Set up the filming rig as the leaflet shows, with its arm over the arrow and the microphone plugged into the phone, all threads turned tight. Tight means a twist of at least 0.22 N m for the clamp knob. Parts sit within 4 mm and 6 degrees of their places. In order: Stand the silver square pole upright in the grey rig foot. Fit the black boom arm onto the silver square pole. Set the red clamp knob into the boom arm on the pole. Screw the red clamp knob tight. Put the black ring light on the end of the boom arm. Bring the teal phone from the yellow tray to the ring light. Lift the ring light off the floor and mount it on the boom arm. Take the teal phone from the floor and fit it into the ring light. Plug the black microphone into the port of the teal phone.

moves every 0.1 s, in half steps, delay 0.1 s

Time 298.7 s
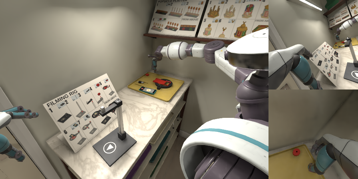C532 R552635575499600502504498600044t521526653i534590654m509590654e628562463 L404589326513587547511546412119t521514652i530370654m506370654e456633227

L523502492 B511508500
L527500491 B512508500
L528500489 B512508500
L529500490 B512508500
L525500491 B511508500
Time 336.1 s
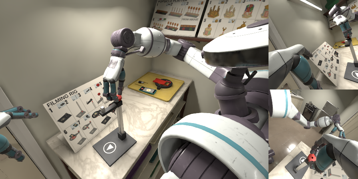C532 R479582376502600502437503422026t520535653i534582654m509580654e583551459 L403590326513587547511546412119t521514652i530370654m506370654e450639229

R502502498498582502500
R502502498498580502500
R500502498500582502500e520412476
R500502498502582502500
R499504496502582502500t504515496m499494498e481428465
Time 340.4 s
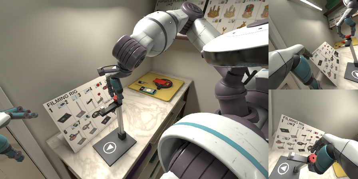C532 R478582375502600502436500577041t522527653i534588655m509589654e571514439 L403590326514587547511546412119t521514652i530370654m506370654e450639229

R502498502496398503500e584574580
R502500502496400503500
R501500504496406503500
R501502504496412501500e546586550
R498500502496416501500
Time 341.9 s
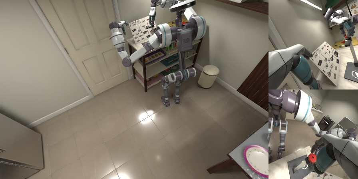C550 R542695691499600501468501405041t522527653i534588655m509589654e650679726 L453702678532587537473546415119t521514652i530370654m506370654e455752570

R498498497500434497500t500501500i500497500m500497500
R499498498500464497500t500505500i500494500m500494500
Rt500508500i500491500m500491500
Rt500510500i500495500m500495500
Rt500501501i500499500m500495500
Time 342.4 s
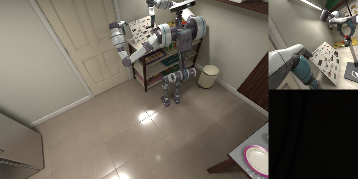C550 R542694691500600501498501400029t521532653i534582655m509581655e640679725 L453702678532587537473546415119t521514652i530370654m506370654e455752570

R500502500499500498500t500502499i500496499m500498499
Rt501508498i499492498m499495498
Rt501512497i499492498
R500500500500508500500t501513497i499492498m500495498
R502500499500532500500e540490504
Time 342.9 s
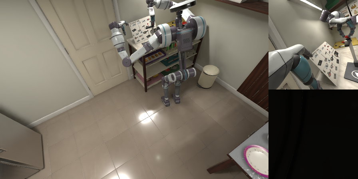C550 R542694691501600501496501400027t521533653i534581655m509580654e640679725 L453702678532587537473546415119t521514652i530370654m506370654e455752570

R502500499500558500500
R504500502500584500500t502513497i498491498m499494498
R503500500501598502500t503515497e606472501
R504500499500604503500t503517496i498490498m499493498
R503500498500604503500i499490497e606442486
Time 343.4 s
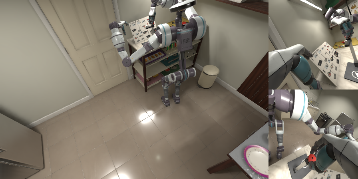C550 R542694691502600502430503429027t521533653i534581655m508579654e662672726 L453702678532587537473546415119t521514652i530370654m506370654e455752570

R502502499500596503500
R500502497501588504500e571424476
R500502497501584504500
R500502497501582504500
R499502498501580502500
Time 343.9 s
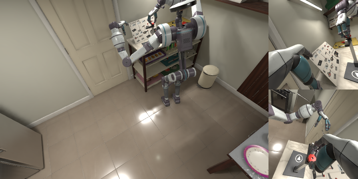C550 R542694691501600501400501503026t521533653i534580655m508579654e677652720 L453702678532587537473546415119t521514652i530370654m506370654e455752570

R499502498501580502500e492412469
R499504498501580502500
R499504498503584500500e453438479
R499504498503590500500
R497504500502596499500e414424468
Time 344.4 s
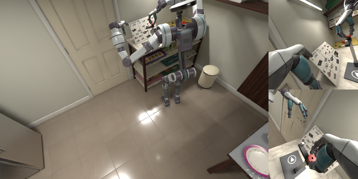C550 R542694690500600500429500571026t520533653i534580655m508579654e669633713 L453702677532587537473546415119t521514652i530370654m506370654e455752570

R496506498503602498500
R496506498503606498500t504518495i498490497e384424455
R496506498503606498500
R497506500502606496500e384454455
R496506501502606496500
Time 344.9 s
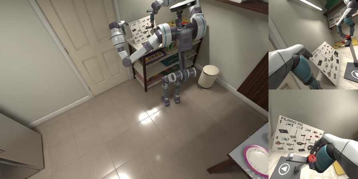C550 R542694690499600500516500599026t521534653i534580655m508579654e643616703 L453702677532587537473546415119t521514652i530370654m506370654e455751570

R496506501502606496500e398478460
R496506501502606496500
R496506501502600496500
R497506502502584496500e444500481
R497506502500562497500
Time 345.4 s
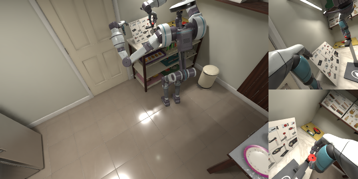C550 R542694690500600502587499550026t521534653i534581655m508579654e624613695 L453702677532587537473546415119t521514652i530370654m506370654e455751570

R498504501499532498500e480496489
R498506501499510498500
hold
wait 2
Rt502510498i499493499m500496499
Rt500502500i500499500m500499500
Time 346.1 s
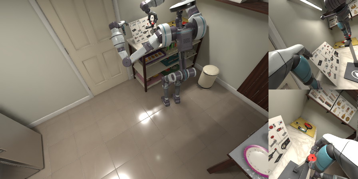C550 R542694690500600501593499537028t521533653i534582655m508580654e622613694 L453702677532587537473546415119t521514652i530370654m506370654e455752570

Rt500499500i500501500m500501500
hold
Rt500499500i500501500m500501500
Rt500499500m500501500
Rt500496500i500504500m500504500
Rt500494500i499507499m500508500
Rt500496500m501508499
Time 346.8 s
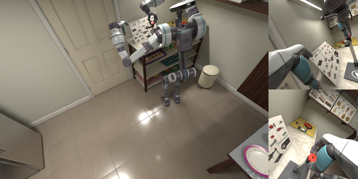C550 R542695690501600501593499537035t521530653i535585655m508584655e621613694 L453702678532587537473546415119t521514652i530370654m506370654e455752570

Ri499503500m501504500
R500500500500490500500e503512510
R500500500500466500500i500499500m500499500e515532531
R500500500500438500500m500499500
R503500500498416501500e546496514
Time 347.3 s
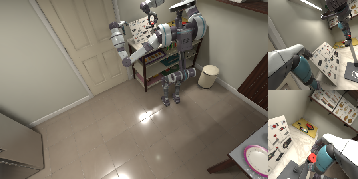C550 R541695690501600501586499552042t521527653i533589655m509589654e624617698 L453702677532587537473546415119t521514652i530370654m506370654e455752570

R503498498498404501500
R504498495500402500500
R503500498501404502500e578532540
R501500502500402503500
R502500503500398503500e605548544
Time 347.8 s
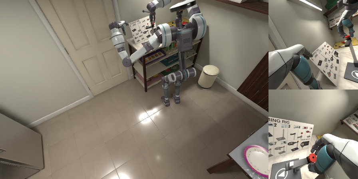C550 R542695690502600501517498599042t521527653i534589654m509589654e643621706 L453702677532587537473546415119t521514652i530370654m506370654e455752570

R504500502498396501500
R504498499497396502500e615568541
R503498500498400504500
R501500502498402504500e595584533
R500502503497408502500
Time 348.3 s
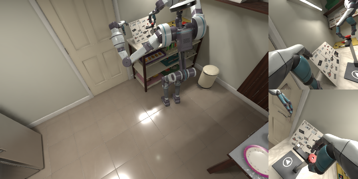C550 R542694690502600502431500572042t521527653i534589654m509589654e668638716 L453702677532587537473546415119t521514652i530370654m506370654e455752570

R500500503497412502500
R500500503497416502500e539584524
R500500503497416502500
R500498503497416502500
R500500503496416501500e480580524
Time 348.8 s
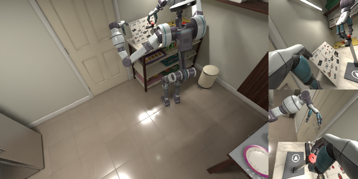C550 R542695690501600503400501501042t521527653i534589654m509589654e676660722 L453702678532587537473546415119t521514652i530370654m506370654e455752570

R500500503497414500500
R497500502497410500500
R496502501496402498500e416564516
R496502501498396497500
R496500498498394497500e392526503
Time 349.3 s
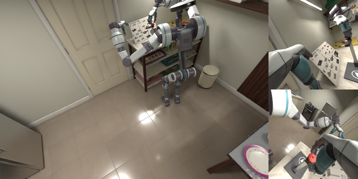C550 R543695691500600502432501427042t521527653i534589654m509589654e659678726 L453702678532587537473546415119t521514652i530370654m506370654e455752570

R496500498498402497500e397502497
R496498498500418497500
R499500498500442497500t500502500i500498500m500497500
R499498498500470497500t500506500i500494500m500494500e462496495
Rt500509500i500491500m500491500
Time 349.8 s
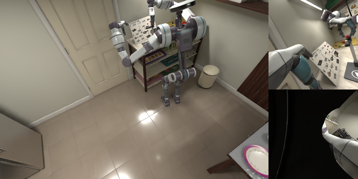C550 R542695691499600501497501400040t521528653i534588654m509587654e641679725 L453702677532587537473546415119t521514652i530370654m506370654e455752570

Rt500510500i500490500m500495500
Rt500503500i500495500m500495500
Ri500499499m500499499
Rt501508497i499497498m500496498
R500502500t502516496i499494498m499494497
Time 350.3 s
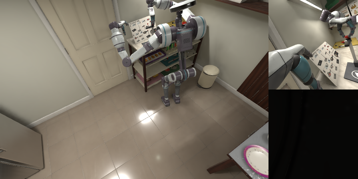C550 R542694691500600502498502400029t521532653i534582655m509581654e640679725 L453702678532587537473546415119t521514652i530370654m506370654e455752570

R500502500500512500500t502517495i499492498m499493497
R500500500500536500500t502516496i499491498m499492497e542494504
R503500500500564500500m500492498
R503500500500588500500e594480504
R503500500498600501500
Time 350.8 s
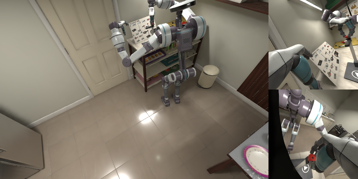C550 R542695691502600502466502406026t521535653i534581654m509580654e652676726 L453702678532587537473546415119t521514652i530370654m506370654e455752570

R503500498500604503500e610458493
R503502498501602504500
R500502497501594504500e585426479
R500502497500586503500
R500502497500582503500
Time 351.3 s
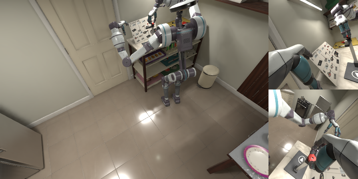C550 R542695691502600502405502469026t521535653i534581654m509580654e674659722 L453702678532587537473546415119t521514652i530370654m506370654e455752570

R500502497500582503500
R499502498501580502500
R499504498503580500500e488412469
R499504498503582500500e469424473
R498504497503586500500
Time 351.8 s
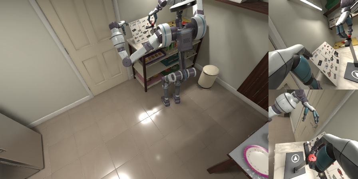C550 R543694691501600500409501541026t521535653i534581654m509580654e675638715 L453702678532587537473546415119t521514652i530370654m506370654e455752570

R498504497503590500500
R497504500502596499500
R497506500503602498500
R497506500503606498500e382428454
R496506498502606496500
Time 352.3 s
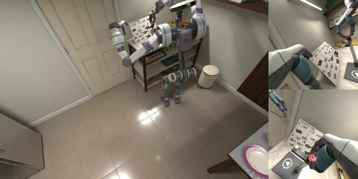C550 R542694690499600500472500596026t521535653i534581654m509580654e653621707 L453702678532587537473546415119t521514652i530370654m506370654e455751570

R497506500502606496500e383454453
R497506500502606496500
R496506501502606496500e402480462
R496506501502606496500
R497506500501596494500
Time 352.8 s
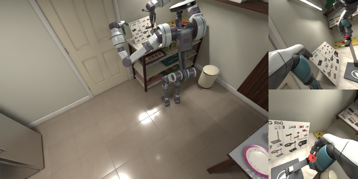C550 R542694690499600501563500578026t520535653i534581654m509580654e628613697 L453702677532587537473546415119t521514652i530370654m506370654e455751570

R498506501499582496500e450500481
R498506501500556497500
R498504501500526497500
hold
hold
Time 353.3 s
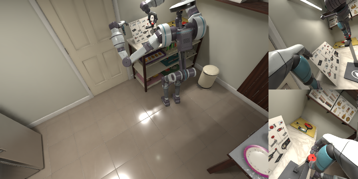C550 R542694691501600502593499537026t521535653i534581654m509580654e621613694 L453702677532587537473546415119t521514652i530370654m506370654e455752570

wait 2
Rt502508498i499496499m500496499
Rt499500500i500499500m500499500
Rt500499500i500501500m500501500
hold
Rt501500500i500501500m500501500
R499504498t500499500i500501500m500501500
Rt500495500i500505500m500505500
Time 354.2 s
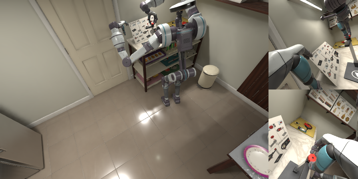C550 R542695691501600501593498537030t520532653i534583655m509582654e621613694 L453702678532587537473546415119t521514652i530370654m506370654e455752570

Rt501493500i499507500m500508500
Rt501496500
Ri499502500m500503500
R500500500498486501500e509514516
R500500500498460501500i500499500m500499500e520530532
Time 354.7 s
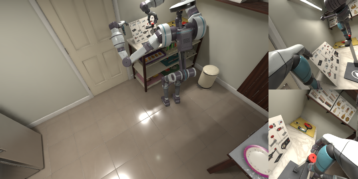C550 R542695690501600501593498538042t521527653i533589655m509590655e622614695 L453702678532587537473546415119t521514652i530370654m506370654e455752570

R503500500500434500500e533512523
R503502500500412500500e550492511
R502498496501402502500
R502498496501404502500e574520536
R502498499500406503500
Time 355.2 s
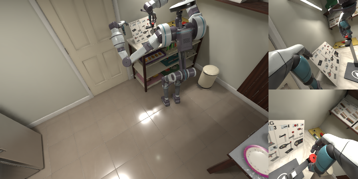C550 R542695690501600501546498589042t521527653i534588655m509589654e635617702 L453702677532587537473546415119t521514652i530370654m506370654e455752570

R502502503498402501500
R504500502498396501500
R503500500500394503500e615558541
R504498499498396504500
R503498500497400502500e605580538
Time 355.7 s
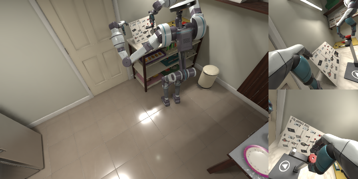C550 R542695690502600502458499591041t521527653i534588655m509589654e660631713 L453702678532587537473546415119t521514652i530370654m506370654e455752570

R502498503497404502500
R500500503498408504500e573582527
R500502503498414504500
R500500503497416502500
R500500503496416501500
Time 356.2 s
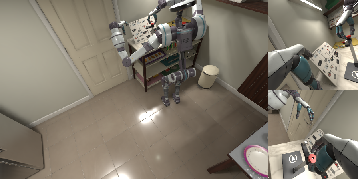C550 R542695690501600503404500529041t521527653i534588655m509589654e676651720 L453702678532587537473546415119t521514652i530370654m506370654e455752570

R500500503496416501500
R500500503496416501500e476578522
R497500502497414500500
R497500502497408500500
R497502500497400500500e413566515
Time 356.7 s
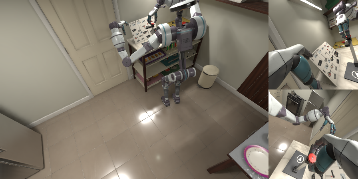C550 R543695691500600502412502453041t521527653i534588655m509589654e668672726 L453702678532587537473546415119t521514652i530370654m506370654e455751570

R496502501497396500500
R496500501498394497500e391518502
R496500498499404496500e396496495
R498498497500420497500t500499500
R498500497500448497500t500503500i500496500m500496500
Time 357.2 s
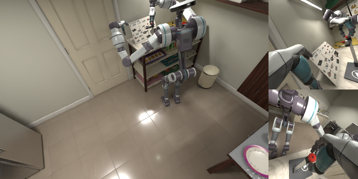C550 R542695691499600501482501402041t521527653i534588655m509589654e644679726 L453702678532587537473546415119t521514652i530370654m506370654e455751570

R500498500500476497500t500506500i500493500m500493500e468492496
Rt500509500i500490500m500490500
Rt500510501i500495500m500495500
Rt500498501i500500499m500495500
R499502498t501503499i499497499m500498499
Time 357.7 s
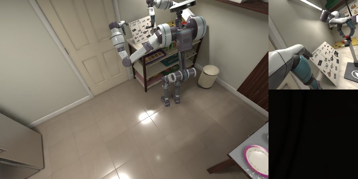C550 R542695691500600501498501400029t521533654i534582655m509581655e640678725 L453702678532587537473546415119t521514652i530370654m506370654e455752570

Rt501509497i499493499m500495498
Rt501515496i499492499m500495497
R500500500500516500500t501511497i499494499m500496498
R500500500500542500500t501512497i499494498m500495498
R503500500500570500500t502513497i499493498e575488506
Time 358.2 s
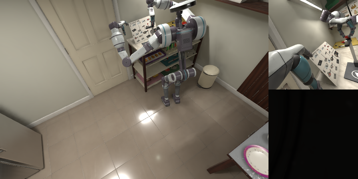C550 R542695691501600502490502401027t521533653i534581655m509580654e644678726 L453702678532587537473546415119t521514652i530370654m506370654e455752570

R503500500500592500500t502515496m499494497
R503500500501602502500t503516496i499492498m499493497e614462498
R504500499500606503500t503517496i499490498m499491498
R503500498501600504500m500492498e596438483
R500500497501592504500
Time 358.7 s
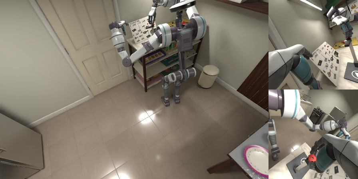C550 R542695691503600502418503442026t520533653i534580655m509579654e669666725 L453702678532587537473546415119t521514652i530370654m506370654e455752570

R499502498501586504500e559424476
R500502500500582503500
R500502497500580503500
R500504497501580502500e505414469
R500504497503582500500
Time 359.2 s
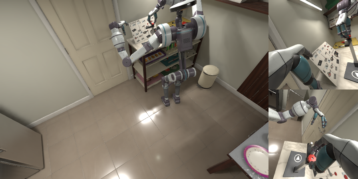C550 R542695691501600500401501515026t520533653i534579655m509579654e677646718 L453702678532587537473546415119t521514652i530370654m506370654e455752570

R499504498503582500500e465428475
R499504498503586500500
R497504500503592500500
R497504500503598498500t504518495
R496504498503602498500e389424458
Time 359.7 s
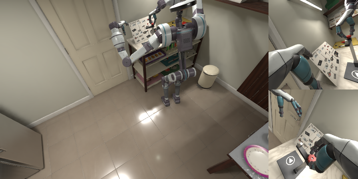C550 R542694691500600500441500581026t520533653i534579655m509579654e663627711 L453702678532587537473546415119t521514652i530370654m506370654e455751570

R496506498503606498500
R496506498503606498500e382442451
R497506500502606496500t506518496
R497506500502606496500e391470457
R496506501502608496500t509517496
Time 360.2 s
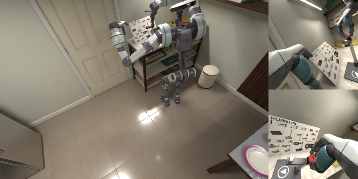C550 R542694690499600500532500595025t517534652i534578655m509581655e636614700 L453702677532587537473546415119t521514652i530370654m506370654e455751570

R496506501501608494500t511517496m499489496e414492468
R497506500499596496500
R499506498500578497500
R500508497500552497500t509516496i498496498m499486495e469500488
hold
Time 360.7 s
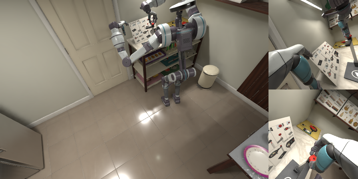C550 R541694691500600501591500542022t523536652i534574654m509583655e622613694 L453702678532587537473546415119t521514652i530370654m506370654e455752570

R501506494
Rt503514497m499485495
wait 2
Rt502510498i500499500m499490497
Rt500502499m500498499
Rt500500499i500501500m500501500
